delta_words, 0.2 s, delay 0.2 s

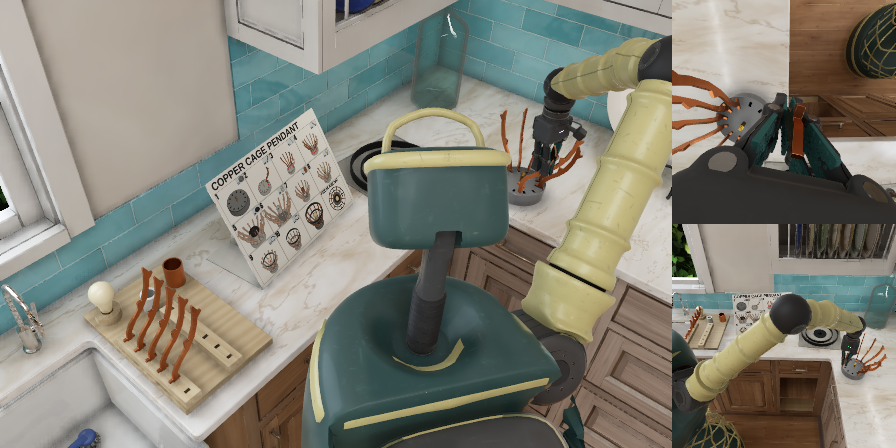R 558 954 1312, 1 100 -5, -84 -2 -54, 5. Base. Camera 1143, 1 66 75, 100 -1 0

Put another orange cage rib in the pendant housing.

R right 48 down 14 away 36 cw 6 tipright 1 close 5 B500500500
